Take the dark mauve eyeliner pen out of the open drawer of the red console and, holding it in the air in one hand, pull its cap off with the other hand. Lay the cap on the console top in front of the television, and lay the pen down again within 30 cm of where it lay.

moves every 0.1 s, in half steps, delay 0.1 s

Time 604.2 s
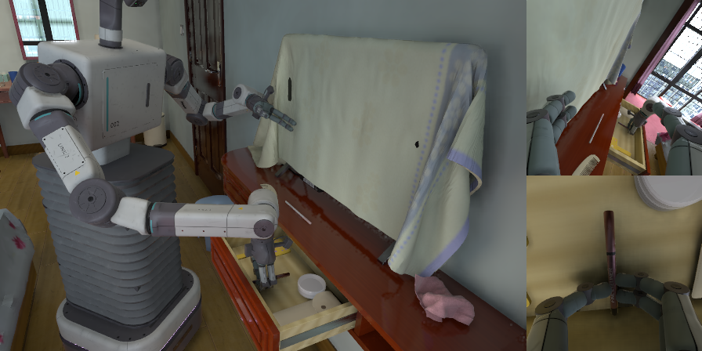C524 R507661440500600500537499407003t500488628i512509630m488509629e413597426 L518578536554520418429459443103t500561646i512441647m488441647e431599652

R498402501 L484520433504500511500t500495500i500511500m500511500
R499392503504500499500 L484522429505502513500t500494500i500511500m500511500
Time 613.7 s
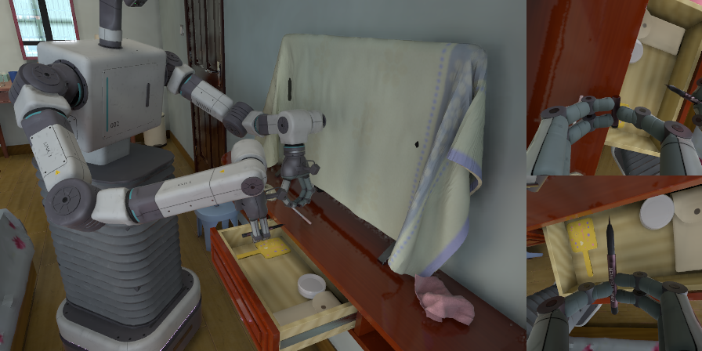C524 R505631445506598516534513407002t500489629i512508630m488508630e411592418 L532624471509599485421498439003t500512629i512492630m488492630e484580562

R513570480474494510500i500485490 L512546514529518497500
R508588488483496505500 L514554514525516497500
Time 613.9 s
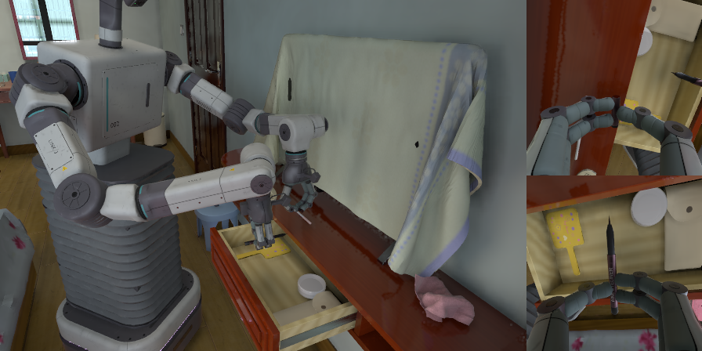C524 R506637441501600505536505407002t500489629i512508630m488508630e414591420 L534628473510599496417506445003t500512629i512492630m488492630e484576558

R502598495 L507560508518512497500
R500594500497500499500e500526528 L502552506
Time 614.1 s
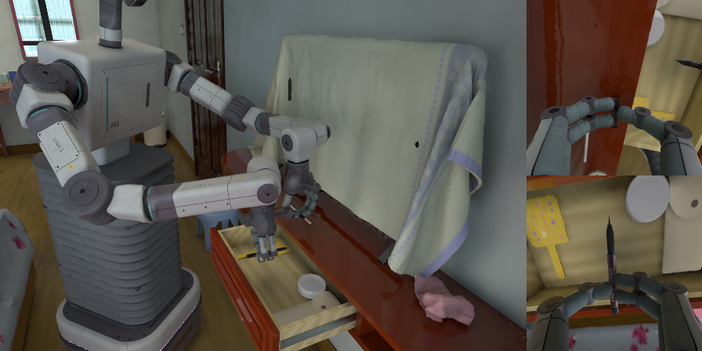C524 R507648440500600500537500407002t500489629i512508630m488508630e414593422 L535635474510599504414511450003t500512629i512492630m488492630e483575554

R496582501 L498540505504502499500
R497564503 L497526503
